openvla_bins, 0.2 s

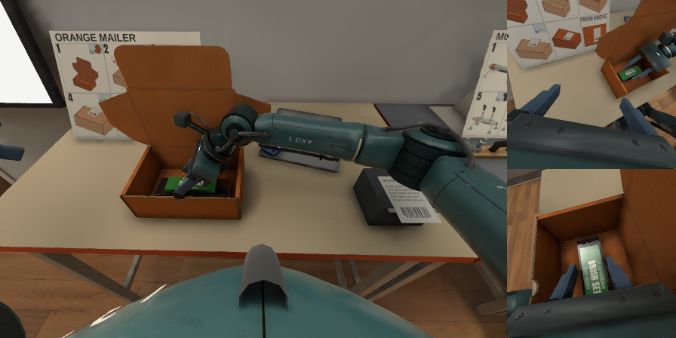R -162 24 496, -66 50 55, 2 -73 68, 53. L -417 -51 344, 41 11 91, 80 43 -41, 110. Base. Head 2 47. Camera 428, 0 -68 -73

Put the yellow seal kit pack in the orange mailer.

137 114 110 128 137 138 123 128 128 128 128 128 128 255 128 128 128 128 128
